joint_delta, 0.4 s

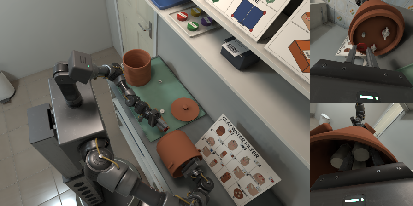R joints 72 50 -127 80 35 64 -157, 476 -226 152, -13 99 -7, 63 14 76, 51. L joints 41 32 -93 105 22 2 144, 461 -40 139, 40 -92 2, -16 -9 -98, 29. Torso joints 850. Base. Camera 145 -629 1317, 22 54 -81, 93 -37 1

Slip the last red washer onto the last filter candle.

R498500502501501500501490 L498447509477488474492495 B500500500
